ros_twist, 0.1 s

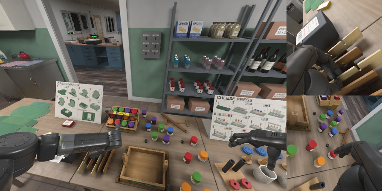R 198 -475 1072, 0 0 -100, 89 45 0, 96, tips 15 -12 123, 23 106 124, 6 106 125, -10 40 67, -21 39 60. L 463 140 863, 3 6 -100, -41 -91 -7, 8, tips 15 -35 124, 24 -58 126, 6 -59 125, -10 -40 66, -22 -39 59. Base. Head -13 33. Camera 77 -23 1492, 81 -19 -55, -23 -97 0

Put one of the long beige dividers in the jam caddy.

right_twist: {linear: {x: 0.000, y: 0.000, z: 0.000}, angular: {x: 0.00, y: 0.00, z: 0.00}}
right_gripper: {position: 0.096}
right_thumb: {thumb_x: 0.000, thumb_y: 0.000, thumb_z: 0.000}
right_index: {index_x: 0.000, index_y: 0.000, index_z: 0.000}
right_middle: {middle_x: 0.000, middle_y: 0.000, middle_z: 0.000}
right_ring: {ring_x: 0.000, ring_y: 0.000, ring_z: 0.000}
right_little: {little_x: 0.000, little_y: 0.000, little_z: 0.000}
left_twist: {linear: {x: 0.000, y: 0.000, z: 0.000}, angular: {x: 0.00, y: 0.00, z: 0.00}}
left_gripper: {position: 0.000}
left_thumb: {thumb_x: 0.000, thumb_y: 0.000, thumb_z: 0.000}
left_index: {index_x: 0.001, index_y: 0.016, index_z: 0.001}
left_middle: {middle_x: 0.000, middle_y: 0.009, middle_z: 0.001}
left_ring: {ring_x: 0.000, ring_y: 0.000, ring_z: 0.000}
left_little: {little_x: 0.000, little_y: 0.000, little_z: 0.000}
cmd_vel: {linear: {x: 0.000, y: 0.000}, angular: {z: 0.00}}
head: {pan: 0.00, tilt: 0.00}
